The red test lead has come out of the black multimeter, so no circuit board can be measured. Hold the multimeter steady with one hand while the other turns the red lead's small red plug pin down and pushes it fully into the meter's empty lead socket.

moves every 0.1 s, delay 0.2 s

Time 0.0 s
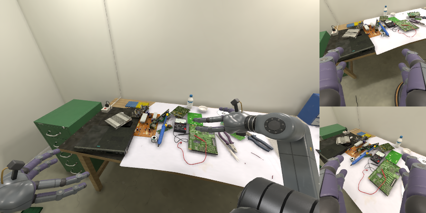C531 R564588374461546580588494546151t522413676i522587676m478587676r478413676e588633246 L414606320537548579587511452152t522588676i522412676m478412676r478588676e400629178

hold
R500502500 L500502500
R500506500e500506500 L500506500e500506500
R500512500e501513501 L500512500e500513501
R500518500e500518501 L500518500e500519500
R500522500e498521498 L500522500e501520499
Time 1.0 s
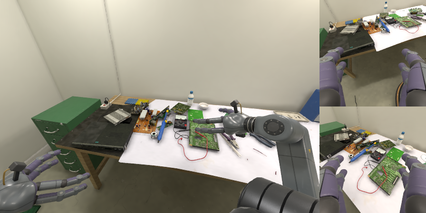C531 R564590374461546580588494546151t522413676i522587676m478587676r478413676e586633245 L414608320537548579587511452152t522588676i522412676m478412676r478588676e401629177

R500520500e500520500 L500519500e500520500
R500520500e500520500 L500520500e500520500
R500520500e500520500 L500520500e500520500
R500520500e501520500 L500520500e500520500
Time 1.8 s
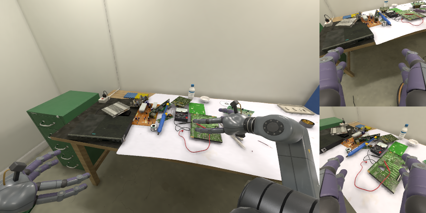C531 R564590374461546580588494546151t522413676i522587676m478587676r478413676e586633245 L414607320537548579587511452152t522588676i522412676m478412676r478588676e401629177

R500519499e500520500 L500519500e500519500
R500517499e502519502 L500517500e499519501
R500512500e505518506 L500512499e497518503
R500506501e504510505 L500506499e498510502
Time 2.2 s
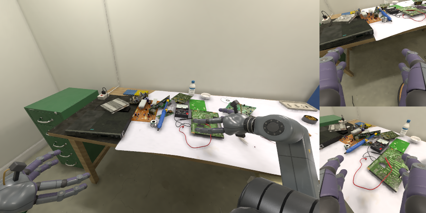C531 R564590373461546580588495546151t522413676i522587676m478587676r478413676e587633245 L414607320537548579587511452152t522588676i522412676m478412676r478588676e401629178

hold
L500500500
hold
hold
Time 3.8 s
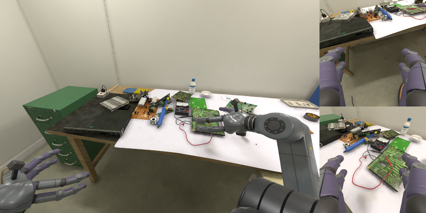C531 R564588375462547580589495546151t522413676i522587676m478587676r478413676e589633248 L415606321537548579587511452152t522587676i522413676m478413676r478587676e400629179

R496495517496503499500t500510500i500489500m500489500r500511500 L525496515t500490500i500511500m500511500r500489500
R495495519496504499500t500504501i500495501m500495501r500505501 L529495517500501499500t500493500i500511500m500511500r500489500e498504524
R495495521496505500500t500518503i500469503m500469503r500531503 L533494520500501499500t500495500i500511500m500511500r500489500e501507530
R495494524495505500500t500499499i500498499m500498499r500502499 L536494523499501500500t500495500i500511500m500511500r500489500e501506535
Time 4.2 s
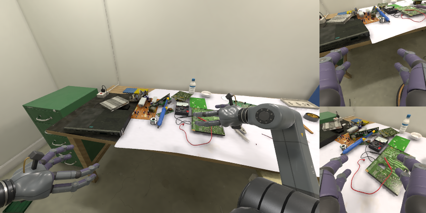C531 R562586382466552578591497542129t522426677i522574677m478574677r478426677e598629259 L426604328539549578587510451127t522573676i522428676m478428676r478572676e398630188

R495494526494505499500t500497498 L538494524499502500500t500494500i500511500m500511500r500489500e502504537
R494493529494505499500t500493498 L539494524t500492500i500511500m500511500r500489500e504504538
R493493530494506499500 L539495524499501499500t500492500i500511500m500511500r500489500e506504539
R493493532493506499500 L540495524499501499500t500491500i500512500m500512500r500488500e509503539
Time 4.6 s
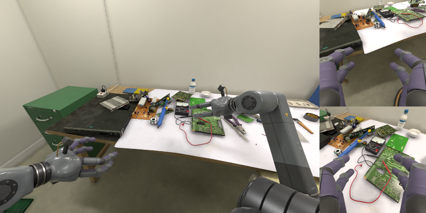C531 R560584394472559576594500535123t522427676i522570676m478570676r478430676e607621275 L443601338540550577586510449105t522565676i522442676m478442676r478558676e399632204

R493493533493506500500i500501500m500501500r500499500 L540494525500502499500t500491500i500512496m500512496r500488496e512501539
R493494533493506500500 L539495525499502499500t500491500i500512490m500512490r500488490e514500538
R493494533493506499500 L539496525t500491500i500513482m500513482r500487482e515499537
R492495533493506499500 L539496525500501499500t500490497i500511484m500511484r500489484e517498536
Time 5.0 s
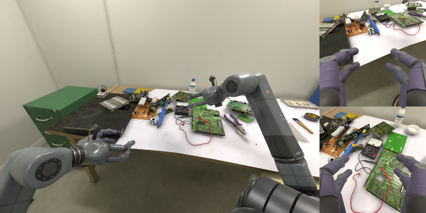C531 R557582408480568571597503525125t522428676i522572676m478572676r478428676e613607294 L461599349542551575585507447077t522554676i522458672m478458672r478542672e404632222

R492496533493506500500 L539496525500501499500t500489489i500510490m500510490r500490490e518497535
R492496533494506500500 L539496525499501499500t500488484i500508497m500508497r500492497e519495534
R493496532494506499500 L538497525499502499500t500488484i500505499m500505499r500495499e520494532
R493498530494505500500 L535498523t500489490i500503500m500503500r500497500e520494528
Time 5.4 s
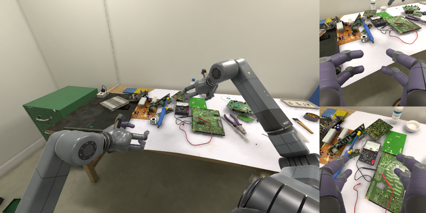C531 R554580423487576564599504515125t522428676i522572676m478572676r478428676e616587310 L479597361544551574584506446049t522539666i522471656m478471656r478529656e412630238

R493499528494504500500 L532498522500501499500t500492496i500502500m500502500e519494524
R494500525495504500500 L529498520t500494499r500499500e518493521
R494500522496504500500 L525499517500501499500t500500501i500511495m500511495r500489495e516494517
R495501520496503500500e492444508 L523500516t500498500i500501500m500501500r500499500e515494516
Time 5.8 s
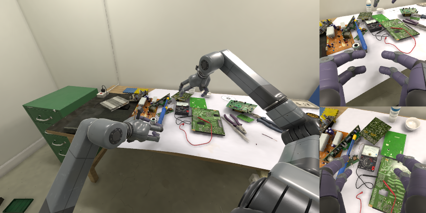C531 R552579436493582557600504506125t522428676i522572676m478572676r478428676e616562318 L494596370546551573583505444033t522527656i522475656m478475656r478526656e420627250

R496502521496503501500e486443507 L524500516i500498501m500498501r500502501e515493516
R496503524496504501500e478448511 L527500518500501499500e517492517
R494505526495504500500e469455516 L529501521499501499500e514487520
R492508528494504500500e463462520 L533502523499501500500e502477526
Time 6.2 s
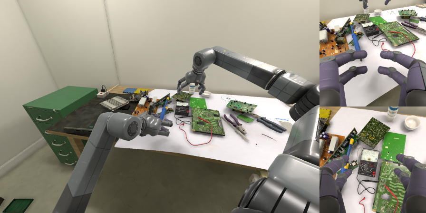C531 R551580446498586551600503499125t522428676i522572676m478572676r478428676e609536323 L505596378547551572582504443030t522525656i522476656m478476656r478524656e428624258

R492511528494505500500 L536502526500501500500e494468530
R493514526494505500500 L537504527500502499500e494463531
R494516523494504501500 L536506528e498460529
R495518519495504501500 L533507527499501499500e504462526
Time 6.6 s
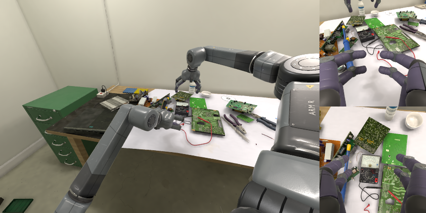C531 R548584457502590543600502491125t522428676i522572676m478572676r478428676e591524333 L522598389549552570581503441031t522525656i522475656m478475656r478525656e428610270

R497518514496504500500 L530509525499501499500e509466522
R498518510497503500500 L526510522500501499500e515476516
R498516507497503500500 L522510520500501499500e518483512
R499515504497503500500 L518511517500501499500e516485510
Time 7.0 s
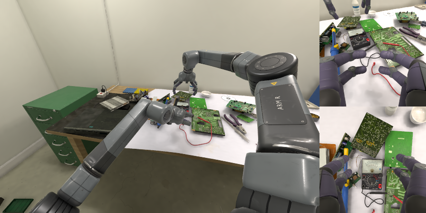C531 R547592464504593535599501485125t522428676i522572676m478572676r478428676e580527340 L535602400550553569580502441031t522525656i522475656m478475656r478525656e433596280

R499513503498502500500 L513510514e513488507
R499510501498502500500 L509509511e510492504
R500507500 L506508507e507494503
R500504500 L504505504e503494503
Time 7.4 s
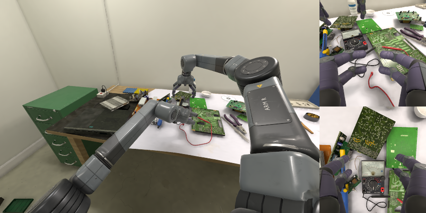C531 R547598465506595531598501481125t522428676i522572676m478572676r478428676e575530344 L542607407551553568580501440031t522525656i522475656m478475656r478525656e439590284

L501501502e499494502
R500500500499500499500 Le498496501
hold
R499500499500500500500
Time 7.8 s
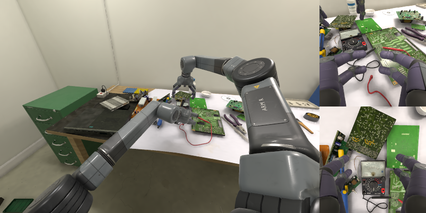C531 R547600466506595530598500480125t522428676i522572676m478572676r478428676e574530344 L543608408551553568580501440031t522525656i522475656m478475656r478525656e439588285

hold
hold
R500499500
hold
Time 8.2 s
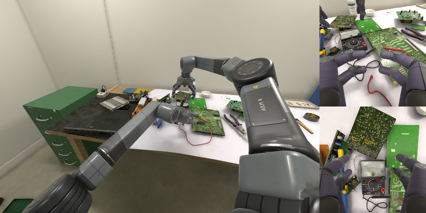C531 R547600465506595530598500480125t522428676i522572676m478572676r478428676e574530344 L543608408551553568580501440031t522525656i522475656m478475656r478525656e439588285

R500502500t500503500i500499500m500499500r500501500 L500501500t500499500i500501500m500501500r500499500
R501508500498500500500t500509501i500488502m500488502r500512502 L499504499500500499500t500495497i500506497m500506497r500493497
R501513501497500501500t500504500i500496500m500496500r500504500 L498507499t500499500i500501500m500501500r500499500
R500517502496500501500t500508500i500487501m500487501r500513501 L497511499499500498500t500495498i500507497m500507497r500493497
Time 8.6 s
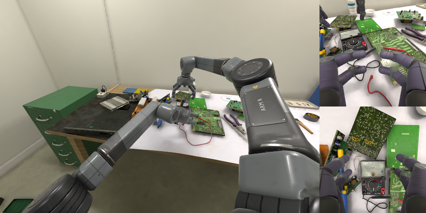C531 R547601466506596529598500480119t522431676i522569676m478569676r478431676e573531345 L543609408551552568580501440028t522524656i522477655m478477655r478523655e439589285

R500519502496500501500t500496499i500503499m500503499r500497499 L498512499t500501501i500500501m500500501r500500501
R500518501496500501500t500497499 L498511499499501498500t500496498i500508497m500508497r500492497
R501516501496500501500 L498509498t500501501i500497502m500497502r500503502
R500514501 L498508498500500499500r500503502
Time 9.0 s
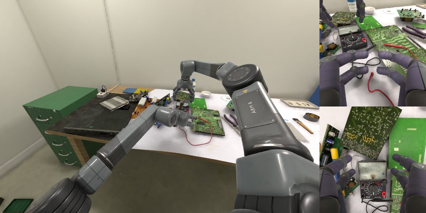C531 R547609466504597523598500480114t522432676i522565676m478565676r478435676e569537348 L542614408553552567580498439021t522521655i522481654m478481654r478519654e438591283

R500512500499500500500 L499507498
R500508499 L499505498t500501501
R500506500 L499503499
hold
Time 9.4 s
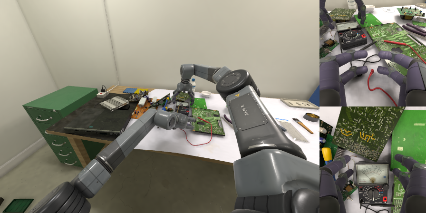C531 R547615466504598520598500480117t522432676i522568676m478568676r478432676e567540349 L542617407553551567579497439025t522522656i522478656m478478656r478522656e438593282

R500500500
Rt500505500i500498500m500498500r500502500 Lt500497500i500501500m500501500r500498500
Rt500513500i500490500m500490500r500510500 L500499499t500494500i500505500m500505500r500495500
Rt500514500i500488500m500488500r500512500
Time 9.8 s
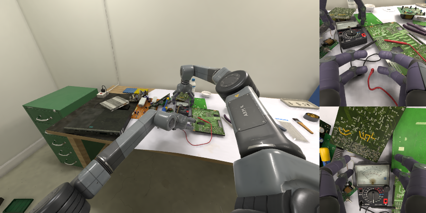C531 R547616466504598520598500480115t522433675i522567676m478567676r478433676e567541349 L541618407553552567579497439024t522521656i522478656m478478656r478521656e438594282

Rt500508500i500489500m500489500r500511500 Lt500496500i500505500m500505500r500495500
Rt500503500i500495500m500495500r500505500 Lt500497500i500505500m500505500r500495500
Rt500493500i500496500m500496500r500505500 Li500505500m500505500r500495500
Rt500501501i500485500m500483500r500517500 Lt500497500i500505500m500505500r500495500
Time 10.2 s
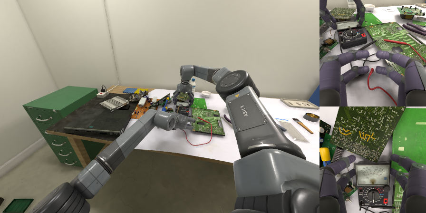C531 R547616466504598520598500480090t522446676i522555676m478557676r478442676e567541349 L541618407553552567579497439012t522515656i522484656m478484656r478515656e438594282

Rt500512500i500473497m500470497r500530497 Lt500496500i500505500m500505500r500495500
Rt500520499i500468495m500463495r500537495 Lt500496500i500505500m500499500r500500499
Rt500491500i500512501m500498500r500503500 Lt500496499i500505500m500499499r500500499
Rt500492500m500498500r500503500 Lt500496500i500504500
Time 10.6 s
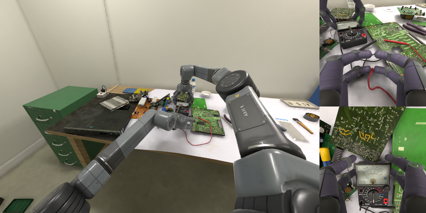C531 R547616466504598520598500480056t522455676i522530673m478555676r478444676e567541349 L541617407553552567579497439002t522511656i522490656m478487657r478512657e438594282

Rt500492500i500524502m500497500r500504500 Lt500496500i500503500
Ri500509500r500506500 Lt500500499i500502499m500503499r500497499
Rm500495500 Li500503498
Rm500494500r500507500 Lt500499498i500504497m500505498r500496498
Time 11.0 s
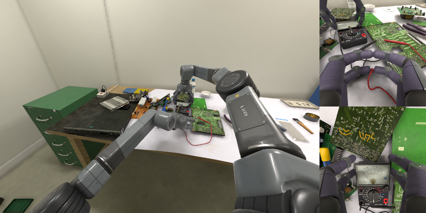C531 R547616466504598520598500480087t522446676i522553676m478557676r478443676e567541349 L541618407553552567579497439000t522508657i522492657m478486656r478512656e438594282

Rm500493500r500508500 Li500503498m500504499
Rr500509500
Rm500492500
R500500498r500510500 L500497500
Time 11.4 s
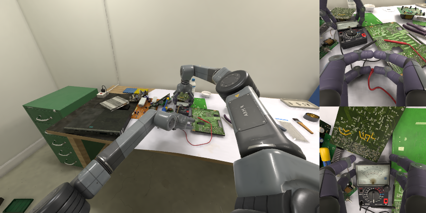C531 R547616466504598520598500480087t522447676i522553676m478557676r478443676e567541349 L541618407553552567579497439000t522509656i522493655m478488656r478512656e438594282

R499500494m500491500 L500492499501501500500
R498499490m500490500r500511500 L500487498504502499500r500496499
R497499486 L500484497506503499500
R496500484m500489500r500512500 L500481496508504498500
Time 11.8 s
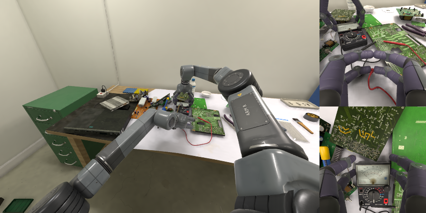C531 R547616464504598521598500480087t522447676i522553676m478557676r478444676e569538348 L541614407554549568579498438000t522509656i522493655m478488656r478512656e436593282

R496500482 L500479495509505498500
R496500479m500488499r500513499 L501482494509505498500
R495499476m500487499 L504487493509505498500t500499499
R496500475m500486499r500513499 L504495494507504498500
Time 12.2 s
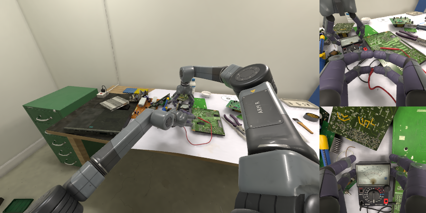C531 R545616456504598521598500480087t522447676i522553676m478557676r478444676e578533344 L542606405560539569574504433000t522509656i522493655m478487656r478511656e432595281

R495500476r500514499 L503502495505503498500
R495499477m500485499 L501506497504502499500i500502499
R496500480r500515499
R497500483m500484499
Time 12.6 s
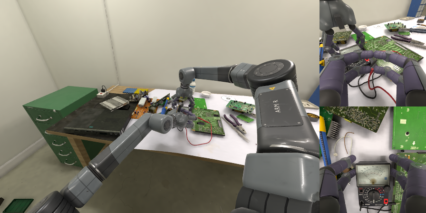C531 R543616446504598521598500480087t522447676i522553676m478556676r478444676e586530338 L543605403564532570571509430000t522509655i522493655m478487656r478511656e431599279

R497499485r500516499 L500500499
R497499488m500483499
R498500492r500517499
R499500495m500482500
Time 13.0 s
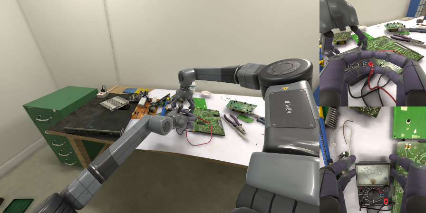C531 R542616439504598521598500480087t522447676i522553676m478556676r478444676e590529336 L543606403565532570571509430000t522509655i522493655m478487656r478511656e431599278

Rr500518499
R500499499m500481500
Rm500481499r500519499
Rm500480499
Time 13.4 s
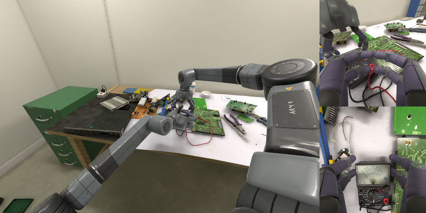C531 R541616438504598520598500480087t522447676i522553676m478556676r478444676e591529335 L543606403565532570571509430000t522509655i522493655m478487656r478511656e431599278

Rr500520499
hold
Rm500479498r500521499 L501499501
L503499503
Rm500478498r500522499 L505500506
Rr500523498 L507501507
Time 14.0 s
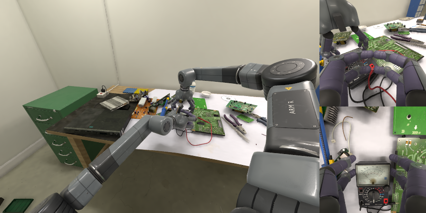C531 R541616438504598520598500480087t522447676i522553676m478556676r478444676e591529335 L544606403565532570571509430000t522509655i522493655m478487656r478511656e432599279

Rm500478498 L508500507
Rm500477498r500524498 L507501508
L506502507
Rr500525498 L505503506
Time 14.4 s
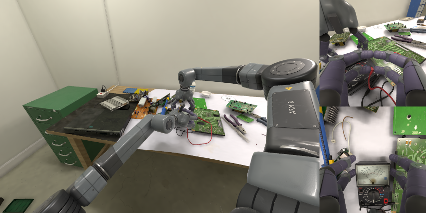C531 R541616438504598520598500480087t522447676i522553676m478556676r478444676e591529335 L547606406565532569571509430000t522509655i522493655m478487656r478511656e437597280

Rm500476498 L504503505
Rm500476497 L502503503
Rm500475497r500526497 L500503501e500498501
L500503500e497496502
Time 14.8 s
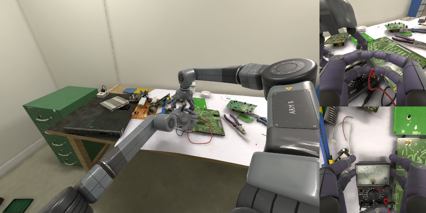C531 R541616438504598520598500480087t522447676i522553676m478555676r478444676e591529335 L549608409565532569571509430000t522509655i522493655m478487656r478511656e440597281

Rr500527497 L500503500e498497502
Rm500474497 L500503500e499500500
Rr500528497 Le500501499
Rm500473497 L499501500
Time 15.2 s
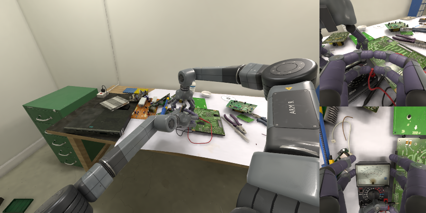C531 R541615438504598520598500480087t522447676i522553676m478555676r478444676e591529335 L549609409565531570571509430000t522509655i522493655m478487656r478511656e439595282

Rr500529497
hold
Rm500472496r500530496
hold
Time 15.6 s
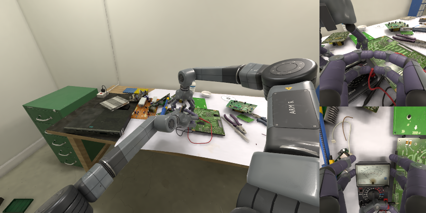C531 R541615438504598520598500480087t522447676i522553676m478555676r478444676e591529335 L549609409565532570571509430000t522509655i522493655m478487656r478511656e439596282

hold
Rm500472496r500531496
Rm500471496
Rr500532496
hold
Rm500470496r500533495
hold
Rr500534495
hold
Rm500469496
Rm500469495r500535494
Rm500468495
Rr500536494 Lt500499499
Li500501499
hold
Rm500467495r500537494
Li500502499
Rr500538494
Rm500466495
Rr500538493
Rm500466494r500539493
Rm500465494
hold
Rr500540493
Rm500464494
hold
Rr500541492
hold
Rm500463494r500542492
hold
Rm500462493
Rr500543492
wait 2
Rm500461493
Rr500544492
Rr500544491 Lt500498500i500503499r500497498
Lt500502500i500498500m500500499r500500499
Rm500460492 Lt500507501i500491501m500495500r500505500
Rr500545491 Lt500511501i500487501m500492500r500508500
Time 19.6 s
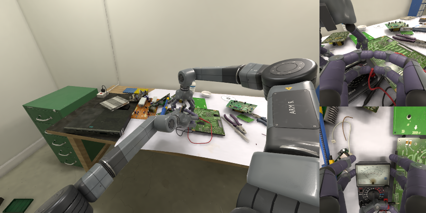C531 R541615438504598520598500480087t522447676i522553676m478555676r478445676e591529335 L549609409565532570571509430000t522509655i522493655m478487656r478512656e439595282

Lt500509500i500489500m500492500r500508500
Rm500459492 Lm500494501
L500500499m500496501r500502500
Li500499500
